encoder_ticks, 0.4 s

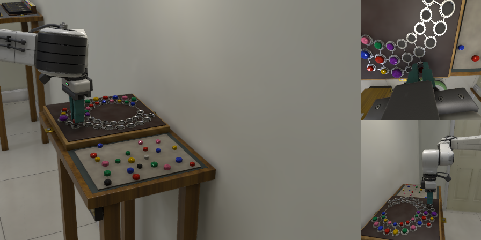R joints 65 91 -104 140 80 -80 81, 698 -33 58, 0 0 -100, -9 -100 0, 13. Torso joints 500. Base. Camera 108 -1163 600, 61 69 -40, 76 -65 4
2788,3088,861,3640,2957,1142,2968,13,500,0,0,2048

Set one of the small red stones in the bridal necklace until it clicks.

2785,3080,850,3639,2943,1145,2971,0,500,0,0,2048
